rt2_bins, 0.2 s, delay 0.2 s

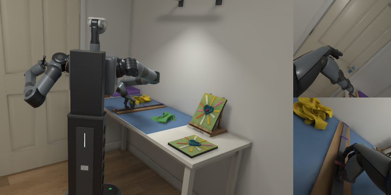R 525 -205 24, 1 -2 -100, 40 -91 2, 7, tips 17 30 107, 25 62 109, 6 44 75, -13 40 67. L 364 423 381, 91 -40 -12, -41 -90 -11, 96, tips 17 13 122, 29 -106 123, 6 -107 125, -18 -107 121. Camera -1472 -352 683, 96 0 -27, 3 -100 8

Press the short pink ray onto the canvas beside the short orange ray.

0 128 128 128 128 128 128 252 128 129 128 128 125 127 128 128 128 128 128 128 128 128 128 128 128 128 0 128 128 128 128 128 128 128 128 128 128 128 128
